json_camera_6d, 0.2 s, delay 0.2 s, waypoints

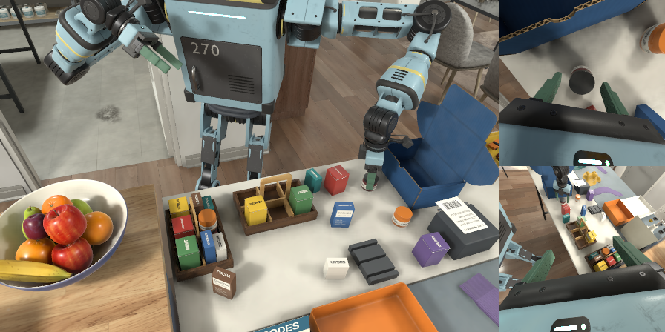R -196 -252 845, 75 63 19, -5 34 -94, 110. L 382 34 1062, 10 76 64, -32 63 -71, 73. Base. Camera 786, 1 -73 -68
{"right": {"position": [-0.196, -0.252, 0.845], "rotation": [0.657, -0.697, -0.289, -0.047, 0.345, -0.937], "gripper": 0.110}, "left": {"position": [0.382, 0.034, 1.062], "rotation": [0.942, 0.134, -0.308, -0.321, 0.631, -0.706], "gripper": 0.073}, "base": [0.000, 0.000, 0.000]}

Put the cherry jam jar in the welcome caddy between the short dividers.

{"right": {"position": [-0.196, -0.252, 0.845], "rotation": [0.656, -0.695, -0.294, -0.051, 0.348, -0.936], "gripper": 0.110}, "left": {"position": [0.382, 0.034, 1.062], "rotation": [0.940, 0.129, -0.317, -0.325, 0.626, -0.708], "gripper": 0.033}, "base": [0.000, 0.000, 0.000]}
